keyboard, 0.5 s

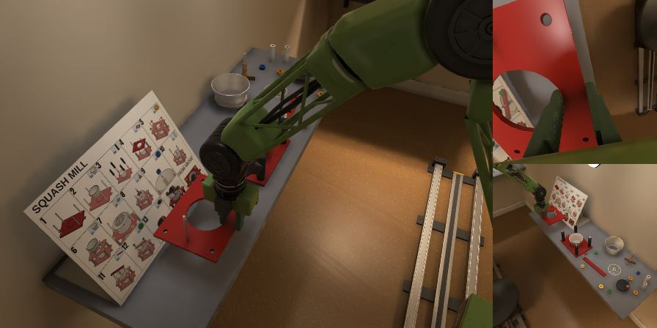R -25 755 536, 0 100 -1, 90 -1 -43, 30. Base. Camera 855, 1 72 70, 100 -1 0

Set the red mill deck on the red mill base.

> d38 r48 w97 x29
